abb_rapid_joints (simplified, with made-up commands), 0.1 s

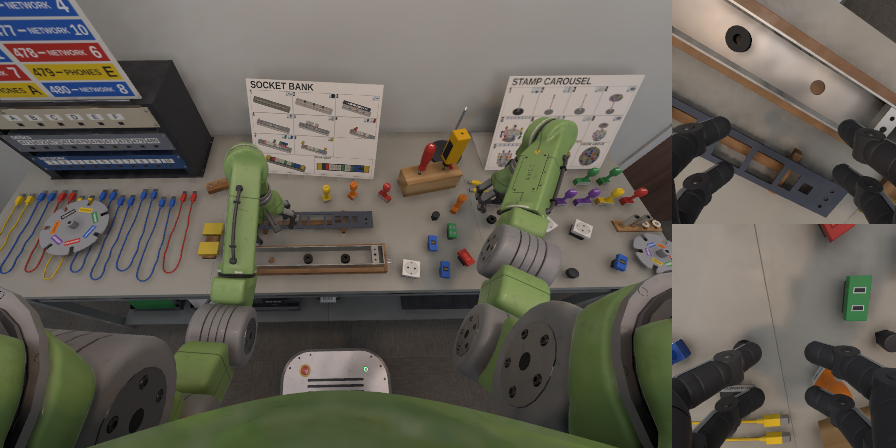R joints 30 18 48 34 137 124 25, 536 -458 114, -1 1 -100, 14 99 0, 29, tips 19 -23 146, 18 23 146, -18 23 147, -18 -23 147. L joints -5 -14 53 76 66 -154 9, 466 163 125, 0 -1 -100, -49 87 0, 75, tips 18 46 147, 18 -46 147, -18 -46 146, -18 46 147. Torso joints 745. Base. Camera 100 -2 795, 49 -1 -87, -2 -100 0
T_ROB_R: MoveAbsJ [29.8,17.9,47.7,33.5,136.6,124.2,24.8], v10, fine, tool0;
T_ROB_R: g_MoveTo 29.5;
T_ROB_R: Set_thumb [18.9,-22.9,146.5];
T_ROB_R: Set_index [18.4,22.6,146.3];
T_ROB_R: Set_middle [-18.4,23.2,146.6];
T_ROB_R: Set_ring [-18.4,-22.9,146.5];
T_ROB_L: MoveAbsJ [-4.8,-14.0,53.1,76.0,65.5,-153.8,9.5], v10, fine, tool0;
T_ROB_L: g_MoveTo 75.3;
T_ROB_L: Set_thumb [18.3,45.6,146.9];
T_ROB_L: Set_index [18.4,-45.7,146.7];
T_ROB_L: Set_middle [-18.4,-45.7,146.5];
T_ROB_L: Set_ring [-18.4,45.6,146.6];
Set_torso [745.5];
Set_base [0.0,0.0,0.0];

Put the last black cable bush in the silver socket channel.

T_ROB_R: MoveAbsJ [33.1,28.6,35.5,26.8,144.2,110.4,24.4], v500, fine, tool0;
T_ROB_R: g_MoveTo 29.7;
T_ROB_R: Set_thumb [18.9,-23.1,146.5];
T_ROB_R: Set_index [18.4,23.4,146.9];
T_ROB_R: Set_middle [-18.4,23.2,146.8];
T_ROB_R: Set_ring [-18.4,-23.7,146.6];
T_ROB_L: MoveAbsJ [-5.0,-14.1,53.2,76.1,65.2,-153.9,9.5], v10, fine, tool0;
T_ROB_L: g_MoveTo 75.8;
T_ROB_L: Set_thumb [18.3,45.8,146.9];
T_ROB_L: Set_middle [-18.4,-45.8,146.4];
T_ROB_L: Set_ring [-18.4,46.2,146.5];
Set_base [0.0,0.1,0.0];
